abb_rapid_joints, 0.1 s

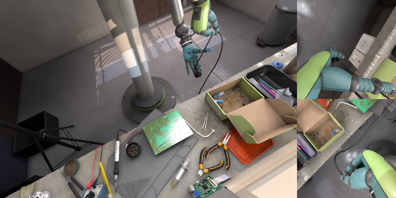R joints 66 -1 -109 89 46 -72 -157, 429 161 790, 33 65 -68, 7 -74 -67, 0, tips 16 42 124, 17 51 126, 7 45 63, -10 43 56, -22 42 51. L joints -11 22 -37 71 -100 -7 -81, 392 149 583, 81 -58 -3, -14 -25 96, 96, tips 87 15 97, 19 -115 119, 4 -153 102, -13 -143 100, -47 -115 92. Camera 651 -344 1150, -48 25 -84, 68 71 -18
T_ROB_R: MoveAbsJ [66.2,-1.2,-108.6,88.9,46.0,-72.1,-156.7], vmax, fine, tool0;
T_ROB_R: g_MoveTo 0.0;
T_ROB_R: Set_thumb [15.6,42.3,124.4];
T_ROB_R: Set_index [17.0,51.4,125.6];
T_ROB_R: Set_middle [6.5,44.8,62.7];
T_ROB_R: Set_ring [-10.2,42.7,55.6];
T_ROB_R: Set_little [-22.1,42.2,51.0];
T_ROB_L: MoveAbsJ [-10.6,22.2,-36.7,70.8,-100.4,-7.3,-81.1], vmax, fine, tool0;
T_ROB_L: g_MoveTo 96.0;
T_ROB_L: Set_thumb [87.0,14.5,97.1];
T_ROB_L: Set_index [19.4,-114.6,119.3];
T_ROB_L: Set_middle [4.5,-153.3,102.1];
T_ROB_L: Set_ring [-13.2,-142.6,99.8];
T_ROB_L: Set_little [-46.8,-114.9,92.0];

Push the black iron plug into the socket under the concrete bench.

T_ROB_R: MoveAbsJ [66.3,-1.1,-108.5,89.1,46.1,-72.2,-156.7], vmax, fine, tool0;
T_ROB_R: Set_thumb [19.3,73.1,108.9];
T_ROB_R: Set_index [22.6,20.3,108.5];
T_ROB_R: Set_middle [6.5,44.8,62.6];
T_ROB_R: Set_ring [-10.7,42.0,56.0];
T_ROB_R: Set_little [-21.8,42.2,51.1];
T_ROB_L: MoveAbsJ [-10.6,22.3,-37.1,70.7,-100.6,-7.6,-80.6], vmax, fine, tool0;
T_ROB_L: Set_thumb [87.2,14.3,97.9];
T_ROB_L: Set_index [21.4,-134.6,106.3];
T_ROB_L: Set_middle [4.4,-153.5,101.9];
T_ROB_L: Set_ring [-2.0,-137.6,102.8];
